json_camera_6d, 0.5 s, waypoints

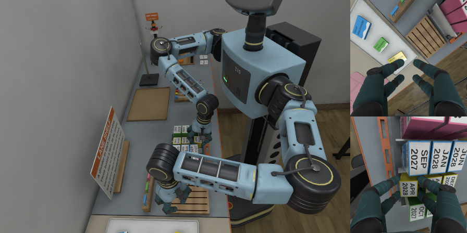R 105 107 955, -9 69 71, -99 -11 -1, 31, tips 19 -24 130, 19 24 130, -19 24 131, -19 -23 131. L -1 264 649, 12 70 70, 74 -53 41, 17, tips 19 16 131, 19 -16 131, -19 -17 131, -19 16 131. Base. Camera 1656, -12 -71 -70
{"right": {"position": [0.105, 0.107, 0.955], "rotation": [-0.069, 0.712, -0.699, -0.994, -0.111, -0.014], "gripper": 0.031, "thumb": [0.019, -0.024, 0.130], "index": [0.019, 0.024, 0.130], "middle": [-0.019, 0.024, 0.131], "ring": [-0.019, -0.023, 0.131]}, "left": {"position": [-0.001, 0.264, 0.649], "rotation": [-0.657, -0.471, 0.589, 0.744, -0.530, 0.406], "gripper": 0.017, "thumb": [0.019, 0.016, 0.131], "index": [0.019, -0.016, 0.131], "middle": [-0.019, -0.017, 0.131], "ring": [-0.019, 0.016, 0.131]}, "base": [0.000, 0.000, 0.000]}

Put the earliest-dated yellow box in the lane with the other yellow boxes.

{"right": {"position": [0.105, 0.107, 0.955], "rotation": [-0.069, 0.712, -0.698, -0.994, -0.111, -0.014], "gripper": 0.039, "thumb": [0.019, -0.028, 0.131], "index": [0.019, 0.026, 0.130], "middle": [-0.019, 0.028, 0.131], "ring": [-0.019, -0.026, 0.131]}, "left": {"position": [-0.001, 0.264, 0.649], "rotation": [-0.657, -0.470, 0.590, 0.745, -0.530, 0.406], "gripper": 0.017, "thumb": [0.019, 0.016, 0.131], "index": [0.019, -0.017, 0.131], "middle": [-0.019, -0.016, 0.131], "ring": [-0.019, 0.016, 0.131]}, "base": [0.000, 0.000, 0.000]}
